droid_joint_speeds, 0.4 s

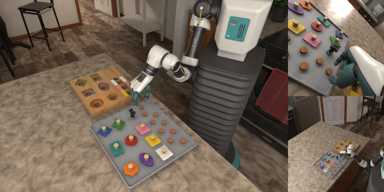R joints 23 0 113 -14 -99 16, 497 -270 47, 0 0 -100, 92 -38 1, 18, tips 15 23 125, 15 70 126, 6 44 74, -10 40 66, -22 39 60. Torso joints 376. Base. Camera 1086 105 662, -66 -40 -64, -51 86 -1

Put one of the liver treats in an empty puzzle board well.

[-0.04, 0.00, -0.03, 0.01, 0.06, 0.02, 0.81, 0.000, 0.000, 0.000, 0.000, 0.000, 0.000, 0.000, 0.000, 0.000, 0.000, 0.000, 0.000, 0.000, 0.000, 0.000, 0.000, 0.000, 0.000, 0.000]
